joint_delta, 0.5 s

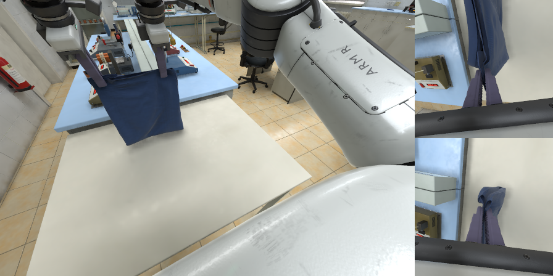R joints 113 1 -114 31 -67 83 118, 686 -106 1116, 30 0 -95, -95 0 -30, 7. L joints 106 -1 -80 27 -100 92 -63, 687 95 1123, 31 0 -95, -95 0 -31, 8. Torso joints 365. Base. Head -25 48. Camera 142 -33 1332, 61 -28 -74, -42 -91 0

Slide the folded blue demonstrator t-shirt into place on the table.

R500500500501500500500497 L500501499503499501501497 B500500500 E541479
